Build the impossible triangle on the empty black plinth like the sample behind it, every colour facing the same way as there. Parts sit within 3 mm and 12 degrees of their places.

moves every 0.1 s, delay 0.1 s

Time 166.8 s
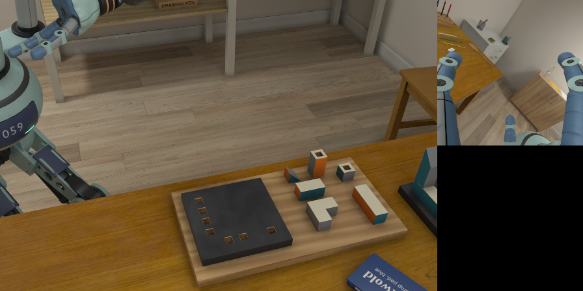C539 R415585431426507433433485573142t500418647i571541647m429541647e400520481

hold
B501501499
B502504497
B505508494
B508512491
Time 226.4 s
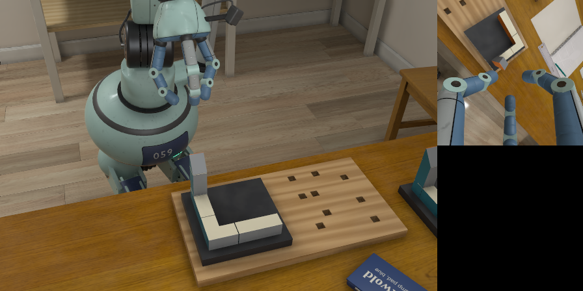C539 R490604409514589457428479434042t500471647i525514647m475515646e464541521

done
